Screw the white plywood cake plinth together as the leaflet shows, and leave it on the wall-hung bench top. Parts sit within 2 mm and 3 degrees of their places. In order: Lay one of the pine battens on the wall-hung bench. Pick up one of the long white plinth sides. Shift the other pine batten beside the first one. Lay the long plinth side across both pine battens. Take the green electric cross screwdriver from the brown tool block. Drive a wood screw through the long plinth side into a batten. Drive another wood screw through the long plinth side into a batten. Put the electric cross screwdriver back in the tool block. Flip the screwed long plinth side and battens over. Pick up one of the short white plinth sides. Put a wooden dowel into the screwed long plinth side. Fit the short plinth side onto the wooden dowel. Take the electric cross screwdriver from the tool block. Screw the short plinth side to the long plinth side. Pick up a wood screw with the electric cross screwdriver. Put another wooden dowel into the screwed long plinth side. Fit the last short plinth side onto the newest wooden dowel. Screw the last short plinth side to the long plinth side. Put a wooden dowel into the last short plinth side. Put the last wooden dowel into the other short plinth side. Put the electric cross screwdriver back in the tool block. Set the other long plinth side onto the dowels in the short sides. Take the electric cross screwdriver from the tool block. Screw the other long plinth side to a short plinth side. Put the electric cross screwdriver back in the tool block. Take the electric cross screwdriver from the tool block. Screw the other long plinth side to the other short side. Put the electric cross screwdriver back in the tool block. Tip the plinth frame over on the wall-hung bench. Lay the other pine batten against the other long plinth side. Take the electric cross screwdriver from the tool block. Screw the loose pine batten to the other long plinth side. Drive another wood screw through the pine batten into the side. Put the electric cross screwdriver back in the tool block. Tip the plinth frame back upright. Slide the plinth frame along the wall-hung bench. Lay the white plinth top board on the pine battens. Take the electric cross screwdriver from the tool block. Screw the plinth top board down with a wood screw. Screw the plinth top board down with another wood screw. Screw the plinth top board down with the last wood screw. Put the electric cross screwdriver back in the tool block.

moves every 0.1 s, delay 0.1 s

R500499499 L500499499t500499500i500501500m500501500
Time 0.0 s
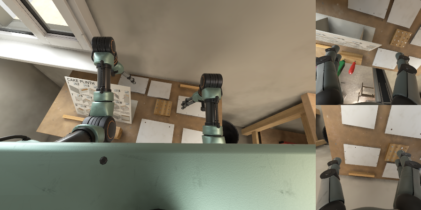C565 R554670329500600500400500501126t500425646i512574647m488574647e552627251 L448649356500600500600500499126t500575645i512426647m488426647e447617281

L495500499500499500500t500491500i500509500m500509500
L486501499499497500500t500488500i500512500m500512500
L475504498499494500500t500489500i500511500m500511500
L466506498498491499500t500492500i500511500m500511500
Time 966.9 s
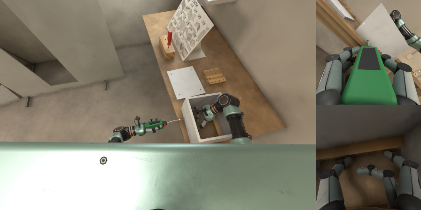C565 R554690315451587491493506600044t500453645i512544648m488483619e580625241 L502689308597498525516429431035t500527645i512475646m488475646e443628244

hold
R498499499
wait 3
L500499500
L500499501500501501500
L500499503500503501500
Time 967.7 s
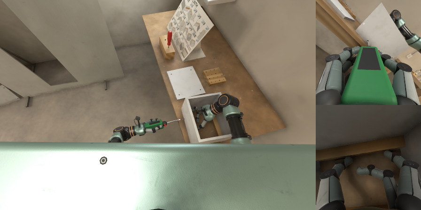C565 R554690315451587492493506600044t500453645i512544647m488483619e580625241 L502689308597499525516429431035t500527645i512475646m488475646e443628244

L500499504500503501500
L500499505500503501500
L501500503500503501500
L500499503500503501500
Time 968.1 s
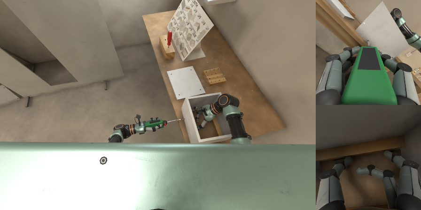C565 R554690315451587492493506600044t500453645i512544647m488483619e580625241 L503690309598500521515429431035t500527645i512475646m488475646e443628247

L500499502500503501500
L500499502
hold
L500499500
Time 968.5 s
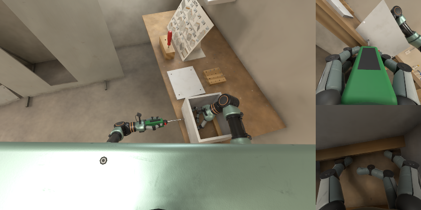C565 R554690315451587492493506600044t500453645i512544647m488483619e580625241 L503690311599501517513429430035t500527645i512475646m488475646e443627251

hold
hold
hold
hold
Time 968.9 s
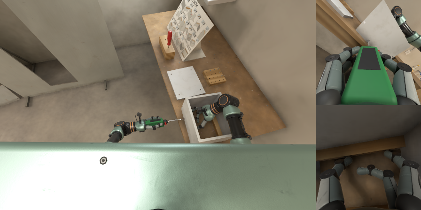C565 R554690315451587492493506600044t500453645i512544647m488483619e580625241 L503690311599501517513430430035t500527645i512475646m488475646e443627251

L499499499
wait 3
L500499499
L501500499
L502499499
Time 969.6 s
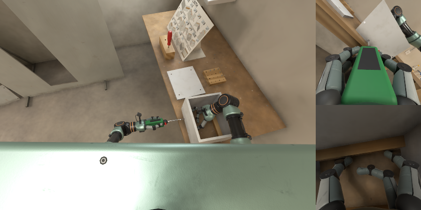C565 R554690315451587492493506600044t500453645i512544647m488483619e580625241 L503690311599501517513430430035t500527645i512475646m488475646e443627251

L502499500
hold
L501499500
L501498499
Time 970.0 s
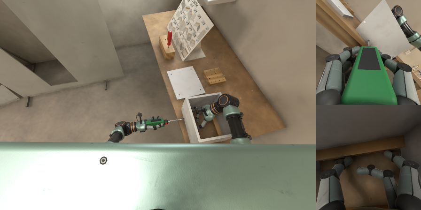C565 R554690315451587492493506600044t500453645i512544647m488483619e580625241 L504690311599501517513429430035t500527645i512475646m488475646e443627252

L501498499
L501499499
L502499500
L502499500
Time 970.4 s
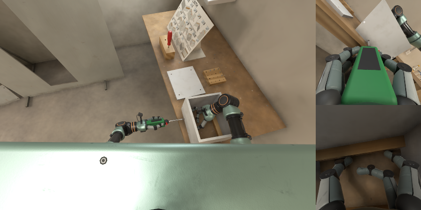C565 R554690315451587492493506600044t500453645i512544647m488483619e580625241 L505690311599501517513430430035t500527645i512475646m488475646e444627252

hold
hold
L503499500
L506499500
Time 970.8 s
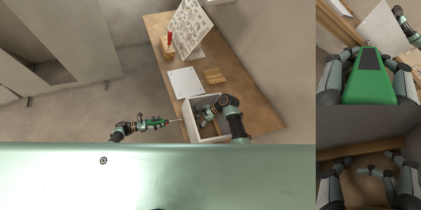C565 R554690315451587491493506600044t500453645i512544647m488483619e580625241 L505690311599501517513430430035t500527645i512475646m488475646e444627252

L507499501
L507499501
L507499501
L508498501
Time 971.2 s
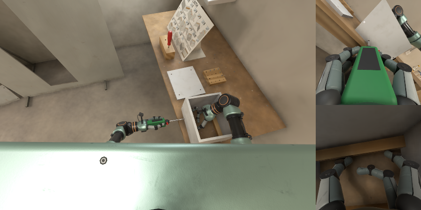C565 R555690315452587492493506600044t500453645i512545647m488483619e580625241 L506690311599500517512429430035t500527645i512475646m488475646e445627253

L508498501500501501500
hold
L508499501
L509499500
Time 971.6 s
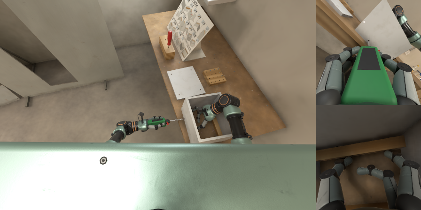C565 R555690315452587492493506600044t500453645i512545647m488483619e581625241 L507690312599501516512429431035t500527645i512475646m488475646e445627253

hold
L509498500
hold
L509498500
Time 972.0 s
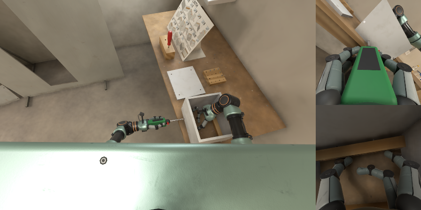C565 R556690315452588492493506600044t500453645i512545647m488483619e581625241 L507690312599501517512429431035t500527645i512475646m488475646e445627254

L509499500
L509499500
hold
hold
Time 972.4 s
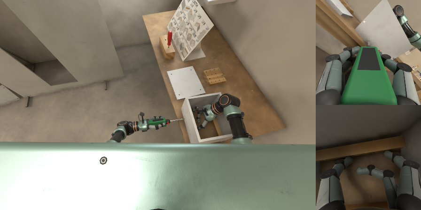C565 R556690315452588492493506600044t500453645i512545647m488483619e581625241 L507690312599501517512429431035t500527645i512475646m488475646e445627254

hold
hold
hold
L508498500
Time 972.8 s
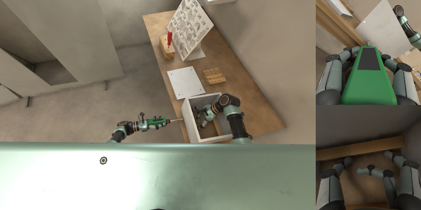C565 R556690315452588492493506600044t500453645i512545647m488483619e581625241 L508690312599500517512429431035t500527645i512475646m488475646e445627254

hold
hold
hold
hold
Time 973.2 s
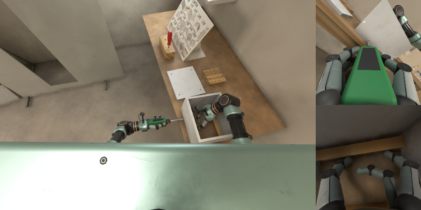C565 R556690315452588492493506600044t500453645i512545647m488483619e581625241 L508690312599501517512429431035t500527645i512474646m488475646e445627254

hold
hold
hold
hold
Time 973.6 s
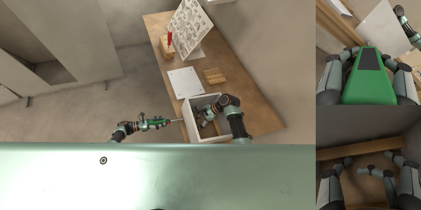C565 R556690315452588492493506600044t500453645i512545647m488483619e581625241 L508690312599501517512429431035t500527645i512474646m488475646e445627254

hold
hold
hold
hold
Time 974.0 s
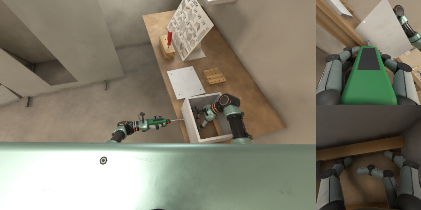C565 R556690315452588492493506600044t500453645i512545647m488483619e581625241 L508690312599501517512429431035t500527645i512474646m488475646e445627254

hold
hold
hold
hold
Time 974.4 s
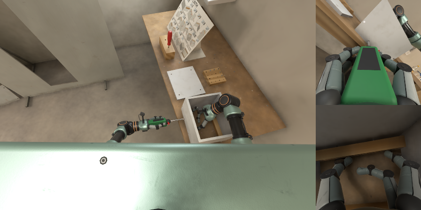C565 R556690315452588492493506600044t500453645i512545647m488483619e581625241 L508690312599501517512429431035t500527645i512474646m488475646e445627254

hold
hold
hold
hold
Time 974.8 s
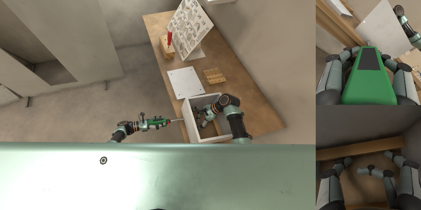C565 R556690315452588492493506600044t500453645i512545647m488483619e581625241 L508690312599501517512429431035t500527645i512474646m488475646e445627254

hold
hold
hold
hold
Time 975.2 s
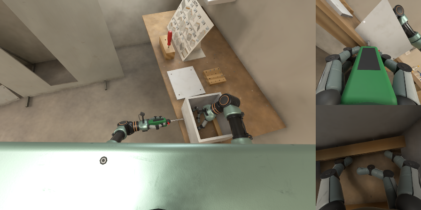C565 R556690315452587492493506600044t500453645i512545647m488483619e581625241 L508690312599501517512429431035t500527645i512474646m488475646e445627254

hold
hold
hold
hold
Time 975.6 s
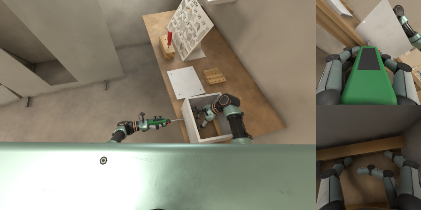C565 R556690315452587492493506600044t500453645i512545647m488483619e581625241 L508690312599501517512429431035t500527645i512474646m488475646e445627254

hold
hold
hold
hold
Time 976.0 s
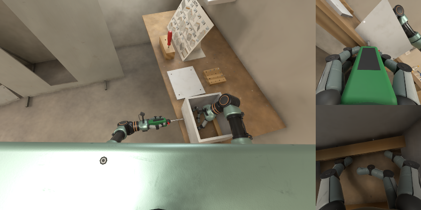C565 R556690315452587492493506600044t500453645i512545647m488483619e581625241 L508690312599501517512429431035t500527645i512474646m488475646e445627254

hold
hold
hold
hold
